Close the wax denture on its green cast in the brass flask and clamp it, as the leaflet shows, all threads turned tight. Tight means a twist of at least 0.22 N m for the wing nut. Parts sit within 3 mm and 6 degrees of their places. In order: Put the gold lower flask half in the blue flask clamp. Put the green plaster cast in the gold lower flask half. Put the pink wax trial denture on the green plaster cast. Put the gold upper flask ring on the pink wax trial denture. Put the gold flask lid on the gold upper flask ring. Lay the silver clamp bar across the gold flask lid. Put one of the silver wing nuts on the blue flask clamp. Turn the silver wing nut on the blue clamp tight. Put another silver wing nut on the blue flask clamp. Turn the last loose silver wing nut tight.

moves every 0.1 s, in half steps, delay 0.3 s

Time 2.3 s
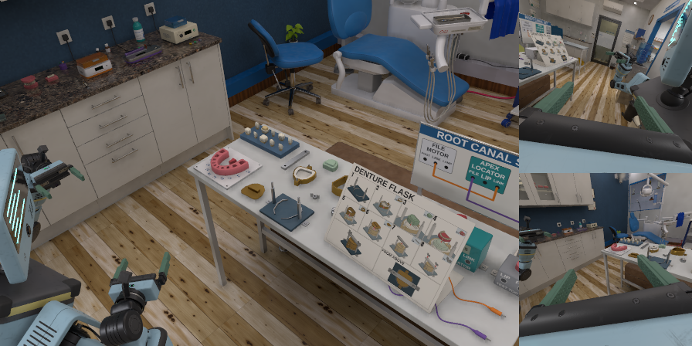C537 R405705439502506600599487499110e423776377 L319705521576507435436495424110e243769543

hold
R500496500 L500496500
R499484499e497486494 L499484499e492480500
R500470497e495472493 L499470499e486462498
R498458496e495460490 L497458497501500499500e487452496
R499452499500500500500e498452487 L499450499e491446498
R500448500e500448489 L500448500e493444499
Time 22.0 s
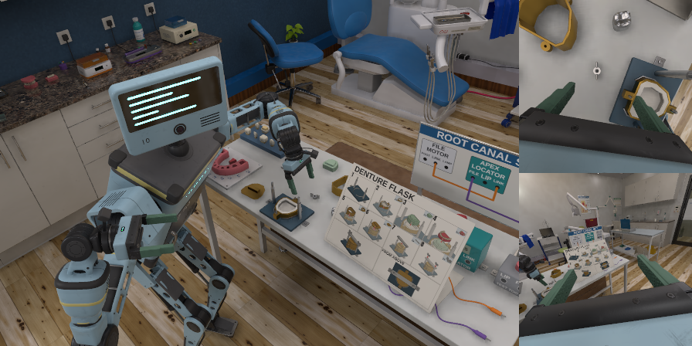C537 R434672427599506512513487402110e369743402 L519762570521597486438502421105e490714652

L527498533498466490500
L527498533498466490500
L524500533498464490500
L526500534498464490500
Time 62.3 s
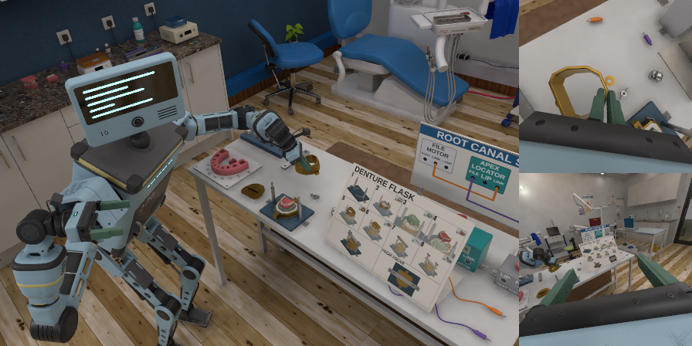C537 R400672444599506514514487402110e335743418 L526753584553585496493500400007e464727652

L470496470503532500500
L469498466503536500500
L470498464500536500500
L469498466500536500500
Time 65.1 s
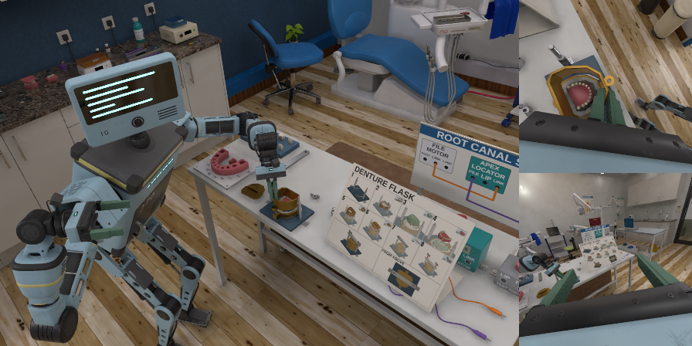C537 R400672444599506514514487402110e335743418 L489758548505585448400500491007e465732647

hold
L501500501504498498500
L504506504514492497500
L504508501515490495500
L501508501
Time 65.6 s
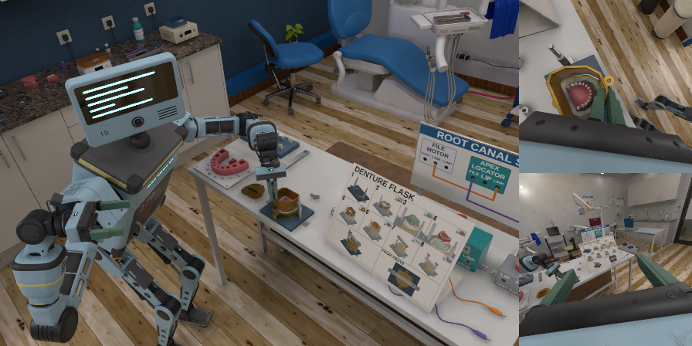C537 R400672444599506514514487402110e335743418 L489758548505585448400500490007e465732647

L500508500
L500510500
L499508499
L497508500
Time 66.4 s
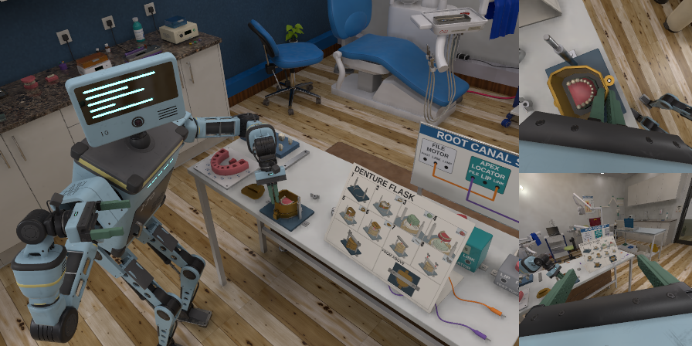C537 R400672444599506514514487402110e335743418 L490762548510589456401504486007e466733644

L500498500
hold
hold
hold
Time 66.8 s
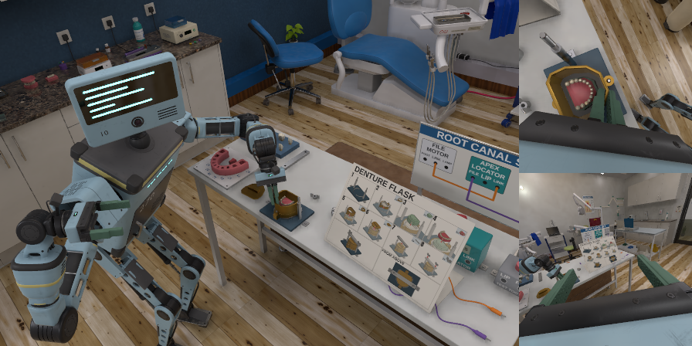C537 R400672444599506514514487402110e335743418 L490763548510589456401504486007e466733644

hold
hold
L500500500500500500510
L501500501500500500509
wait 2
L500502500
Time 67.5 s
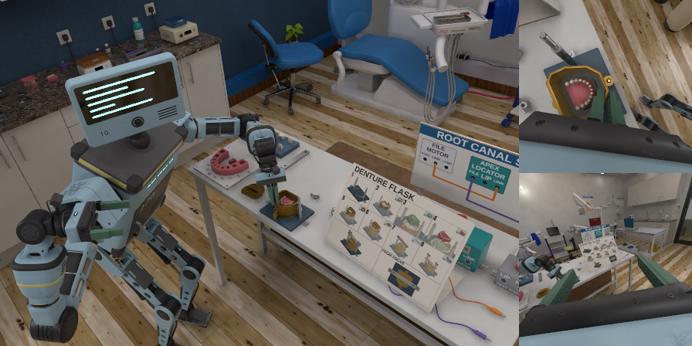C537 R400672444599506514514487402110e335743418 L490763548509589456401503486015e466733644

hold
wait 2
L499464501499500501540
L499426504499504501540
L491408516499512501540
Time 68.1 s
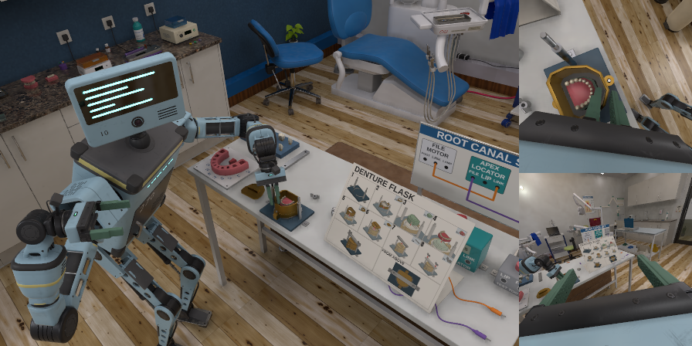C537 R400672444599506514514487402110e335743418 L490763548509589456401504486015e466733644

L481412529499522501532
L475432542497530503500
L471458549497534503500
L470478551496536504500
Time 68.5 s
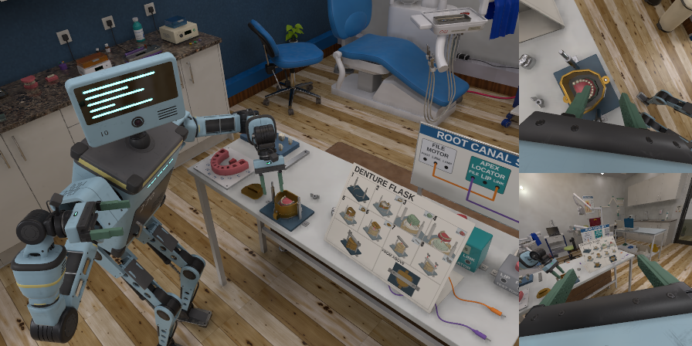C537 R400672444599506514514487402110e335743418 L488748551506589454400503492060e467728644

L468490552496538504500
L468496552497538503500
L468500552496538502500
L468504552496536504500
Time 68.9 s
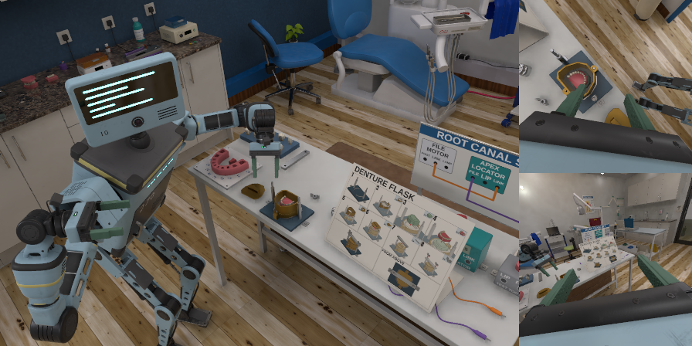C537 R400672444599506514514487402110e335743418 L482740561492588453402501518070e464724652

L470510554496536504500
L470522554497538503500
L471538552497536503500
L476562543497528503500
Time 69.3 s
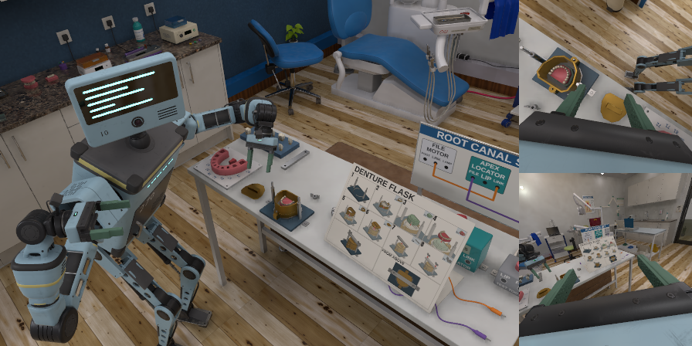C537 R400672444599506514515487402110e335743418 L475740573477586454410500545070e459724661

L483580530499520501500e471510528
L491578516500512500500
L496560507
L499534501
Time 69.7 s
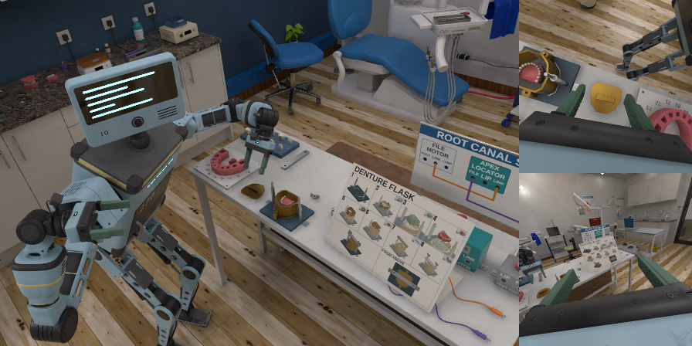C537 R400672444599506514515487402110e335743418 L469751583465585459424500565070e452726668

L500516500
hold
hold
hold
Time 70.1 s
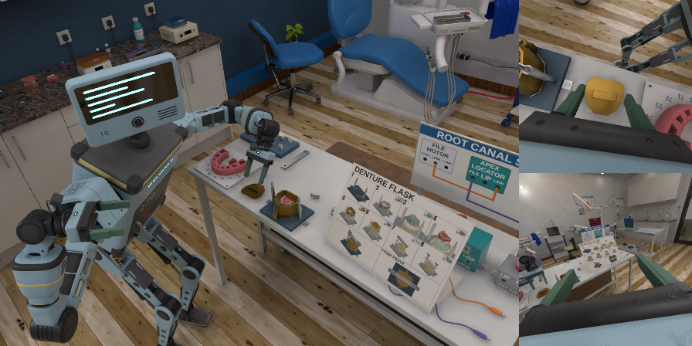C537 R400672444599506514514487402110e335743418 L468762585464584460426500567070e449728671

L496530499500498500500
L490558499501498499500
L492558500
L497540500500498500500
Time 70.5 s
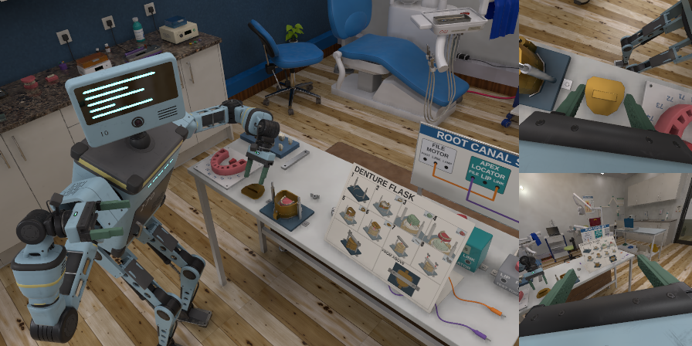C537 R400672444599506514514487402110e335743418 L468762584464585460426500567070e449728671

L500522500
hold
L500500500
hold
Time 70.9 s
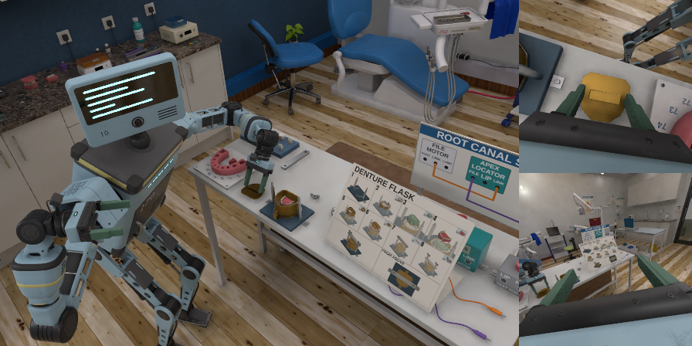C537 R400672444599506514514487402110e335743418 L467773584465585460425500566070e447731672

L500500500500500500460
L500500500500500500460
L500500500500500500460
L500500500500500500490
L500500500500500500490
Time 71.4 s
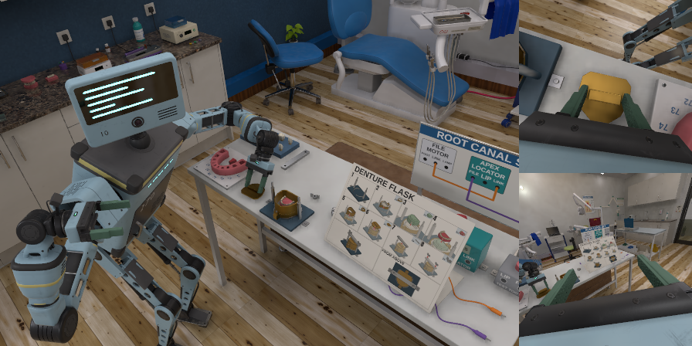C537 R400672444599506514514487402110e335743418 L467774584465585460425500566056e447731672

L500500500500500500490
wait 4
L500462500
L501424499500498500500
L503400497500496500500
L503394494500490500500
L508400488500480500500e514470494
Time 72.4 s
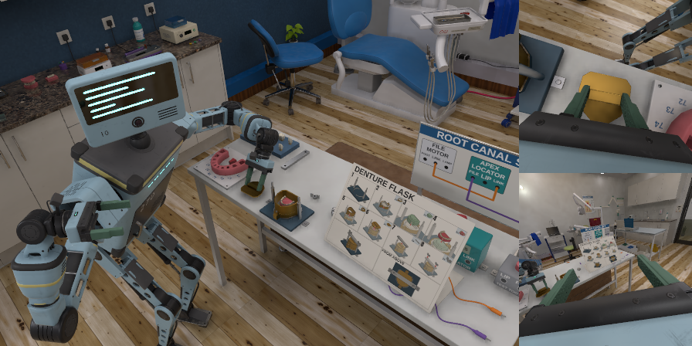C537 R400672444599506514514487402110e335743418 L467768584465585460425500566056e447731672

L513416482500470500500e511472497
L515442481499466501500
L516468479497464500500
L518484481499462499500
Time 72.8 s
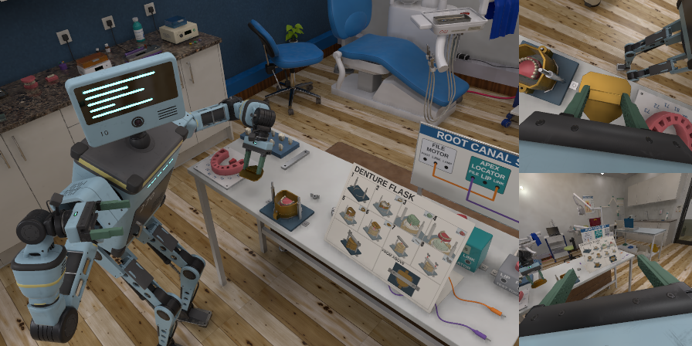C537 R400672444599506514514487402110e335743418 L468747583470585457418500557056e450725671

L518492484500462500500
L518496484500462500500
L518500484500464500500
L518500484500464500500
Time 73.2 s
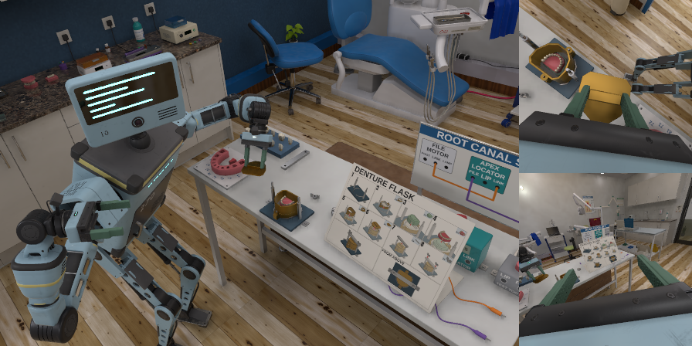C537 R400672444599506514514487402110e335743418 L472741578483585450405500531056e451722671

L516498482499462499500
L516496482499462499500
L516496485500462500500
L516498485500462500500
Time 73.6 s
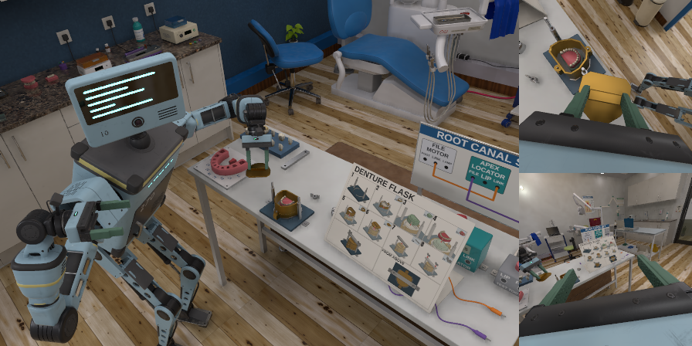C537 R400672444599506514514487402110e335743418 L476741575498585447400500504056e451722671

L516498485500464500500
L516498485500464500500
L516498485500462500500
L515498487500462500500
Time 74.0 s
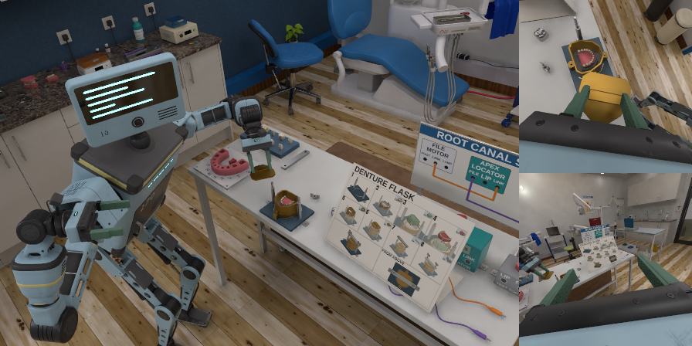C537 R400672444599506514514487402110e335743418 L479741571513585449403500475056e453722669

L515498487500462500500
L515498487500464500500e520496475
L515498487501464499500
L515498487501462499500
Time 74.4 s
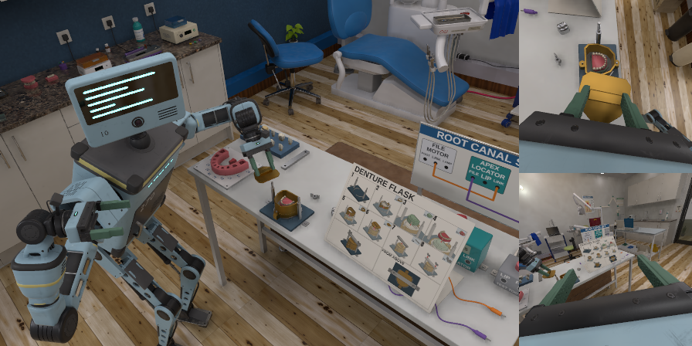C537 R400672444599506514514487402110e335743418 L483741568527585455414500449056e456723664

L514498485500462500500
L514498488499462499500
L514498488499464499500
L512498487500464500500
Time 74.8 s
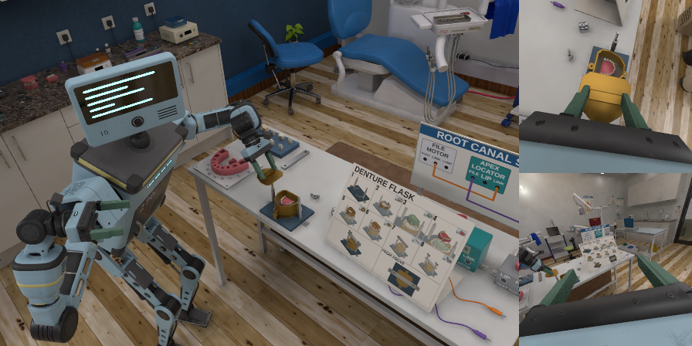C537 R400672444599506514514487402110e335743418 L487741565539585465432500427056e462723657

L514498488500462500500
L514498488500462500500e521490457
L511498488501464499500e520472461
L511496488501464499500e518458465
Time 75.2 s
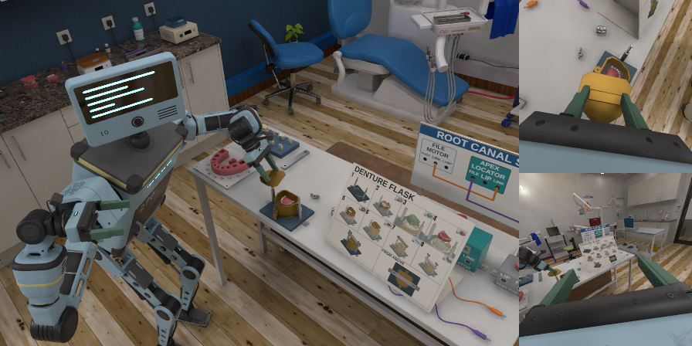C537 R400672444599506514514487402110e335743418 L490741562547585476455500411056e467723648

L512496490500462500500e515454465
L512496490500462500500e514452464
L511496488499462499500e511448464
L511498488500464497500e508450461
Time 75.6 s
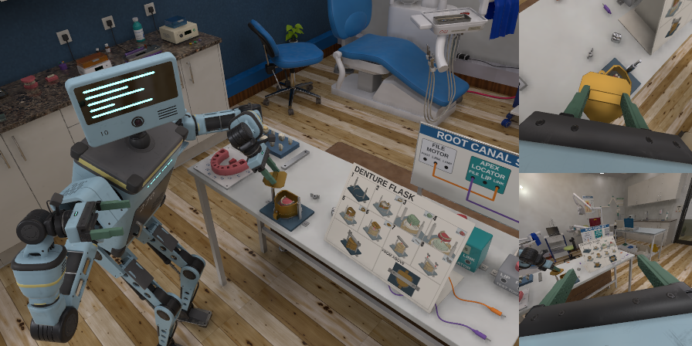C537 R400672444599506514514487402110e335743418 L493741560552585491482500402056e471718639

L509496490501464499500e507452460
L509498490500462500500e505456459
L509496487500462500500e502452459
L509494487499464499500e500450456
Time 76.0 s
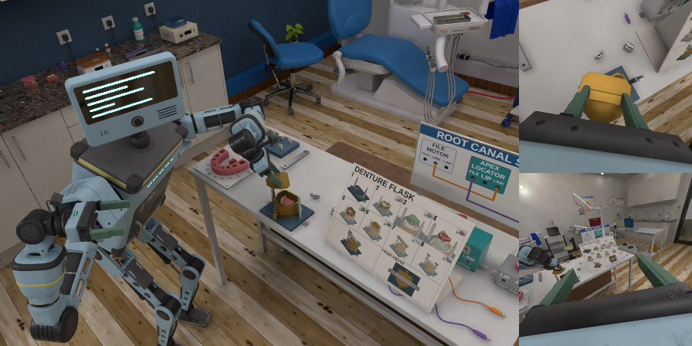C537 R400671444599506514514487402110e335743418 L495741557553585506511501401056e473708630

Re501500501 L508498488499464499500e495452458
L508502488500462500500e495458455
L508504488500464500500e492458455
L509514487500464500500e494472454
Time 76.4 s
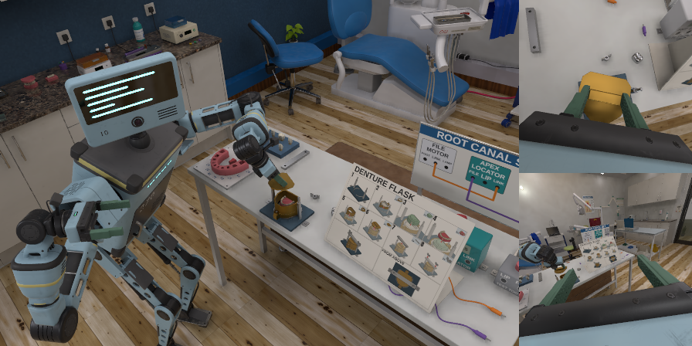C537 R400672444599506514514487402110e335743418 L498741555549585521539500408056e474697621

L508528488501468499500e495486458
L505540491500478497500e497494468
L501546496499486499500e498496479
L501532499e499500486
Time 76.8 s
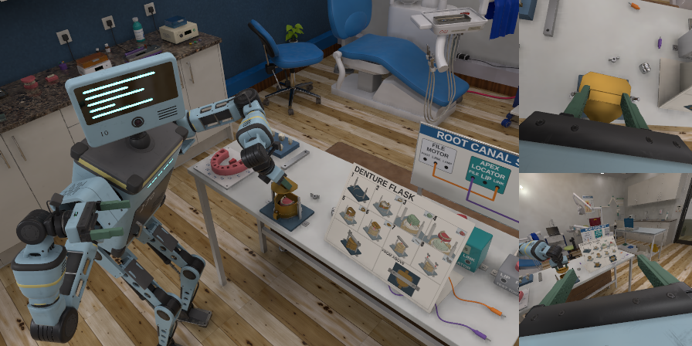C537 R400672444599506514514487402110e335743418 L500744552540585534563501422056e473690611

L500516500
L500506500
L500504500
hold
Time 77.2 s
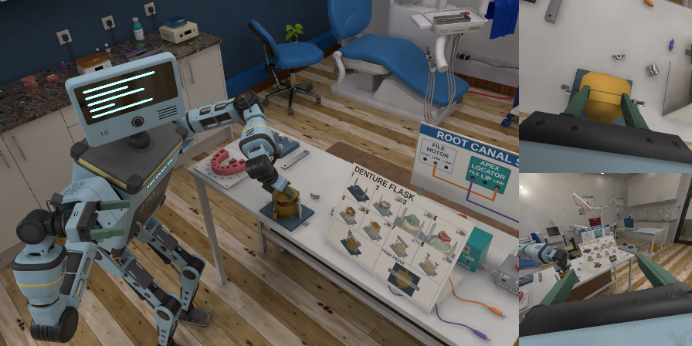C537 R400672444599506514514487402110e335743418 L500753551538585537570500428056e472689606

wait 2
L499500501
L499504501
L501508501499500501500
L500508500
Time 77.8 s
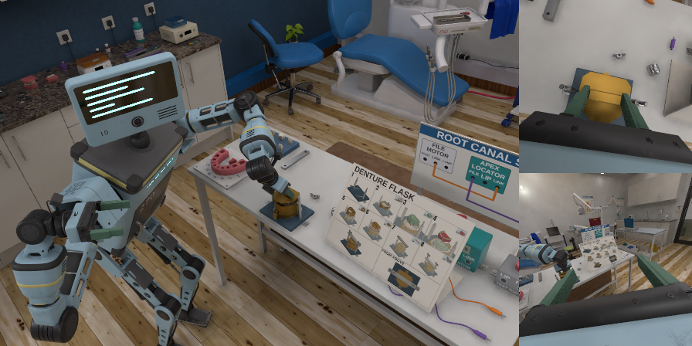C537 R400672444599506514514487402110e335743418 L500754551538585537569501428056e473690606

L500506500
L500506500
L500506500
L500508500
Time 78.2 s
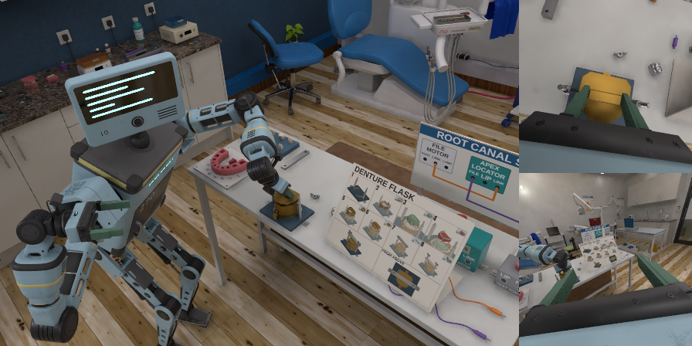C537 R400672444599506514514487402110e335743418 L501756552537585536569501428056e473691606

L499508499
L499508499
hold
hold
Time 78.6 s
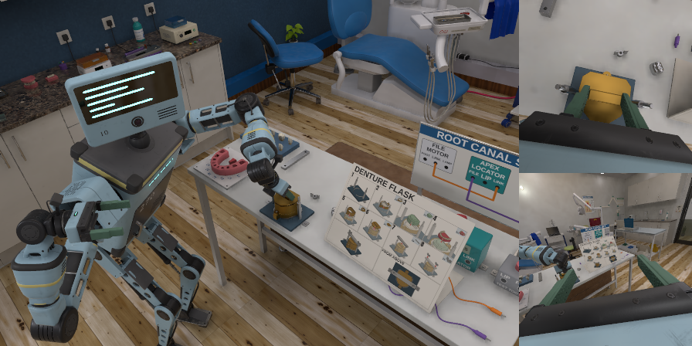C537 R400672444599506514514487402110e335743418 L501757552537585536569501428056e473692606

L500502500500500500510
L500502500500500500507
hold
hold
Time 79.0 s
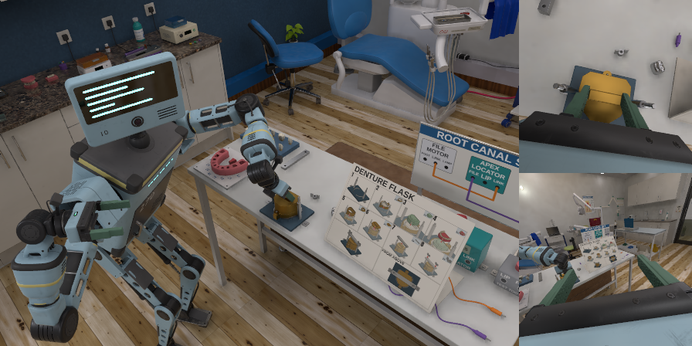C537 R400672444599506514514487402110e335743418 L501758552537585536570500428056e473692606

hold
hold
L500472511
L503444527499500501500
L508444553497500503500
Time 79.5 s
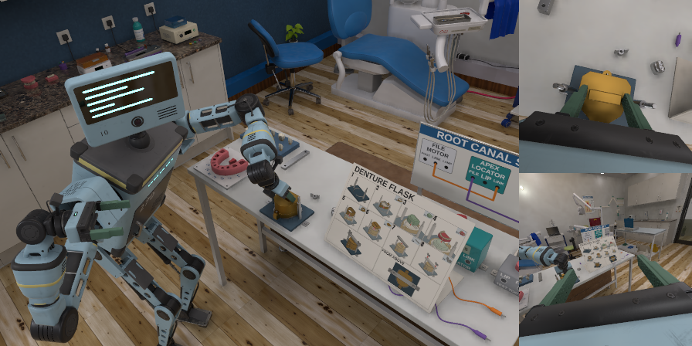C537 R400672444599506514514487402110e335743418 L501759551537585536570500428063e473692606

L513462580496500504500
L517478594495500506500e487488597
L517488597496500504500e482494600
L515494596497500506500e479502594
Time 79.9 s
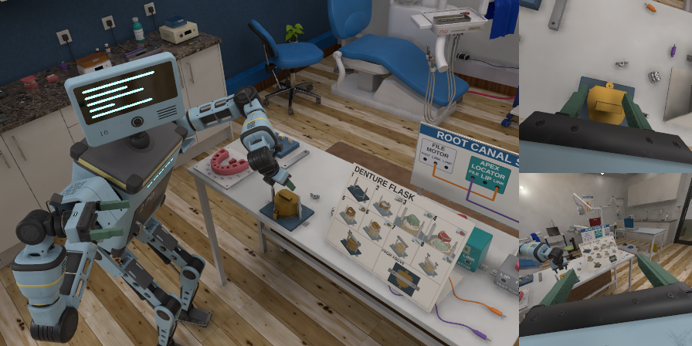C537 R399672444599506514514487402110e335743418 L502749560536586535569500428063e472688613

L515498596497500506500
L516502598496500504500
L516500598496500504500
L516500598495500506500
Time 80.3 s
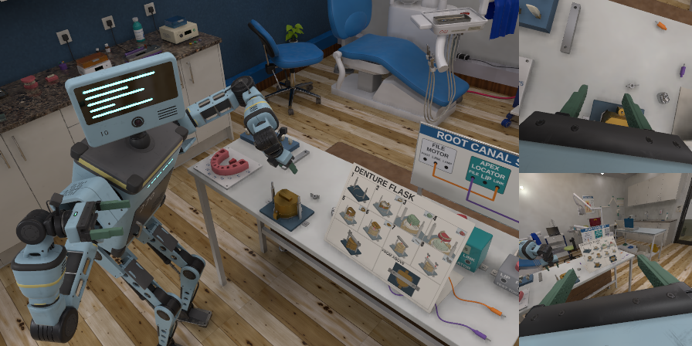C537 R400672444599506514514487402110e335743418 L505747581533589532569500428063e469687635

L516502598495500506500
L515504596496500504500e458516567
L515508596496500504500
L515516596496500504500
